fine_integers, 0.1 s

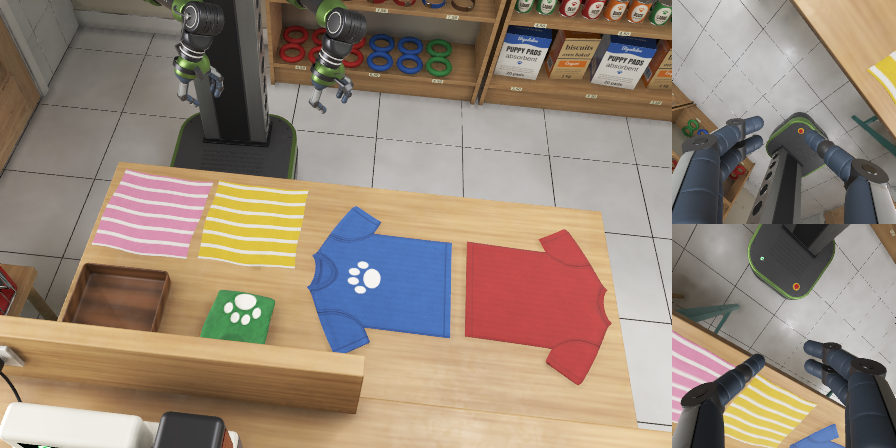R 390 57 183, -11 12 -99, -64 75 16, 42, tips 0 -29 145, 12 29 146, -12 29 146. L 380 395 183, -11 13 -99, 64 -75 -17, 44, tips 0 31 145, 12 -30 147, -12 -30 147. Base. Camera 1555 436 1356, -56 0 -83, -6 100 4
39002,5687,18266,10639,-28838,-2343,4187,0,-2948,14528,1152,2949,14639,-1151,2949,14639,38034,39537,18314,-27962,-10366,866,4423,0,3108,14538,1152,-3025,14684,-1152,-3025,14684,0,0,0

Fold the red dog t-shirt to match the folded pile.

36518,7662,19505,13729,-27549,-1591,3062,0,-2148,14328,1152,2249,14538,-1152,2249,14538,35250,39692,19522,-27105,-13562,899,3405,0,2408,14438,1151,-2425,14584,-1152,-2425,14584,1,0,0
